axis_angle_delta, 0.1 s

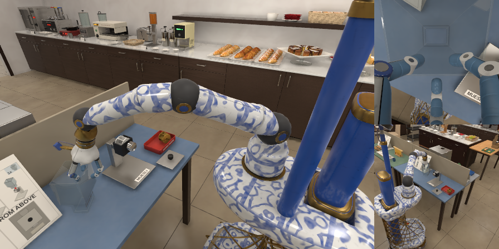R 596 414 185, 22 16 -96, 15 -98 -13, 41, tips 0 -28 146, 25 14 146, -24 14 146. Base. Camera -39 641 761, 49 -69 -54, -81 -58 0

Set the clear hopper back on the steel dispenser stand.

position: 0.0 0.0 -0.6; rotation: 0.88 -0.45 -0.11 0.1; gripper: 3.3; thumb: 0.0 0.4 0.0; index: -0.4 -0.2 0.0; middle: 0.4 -0.2 0.0
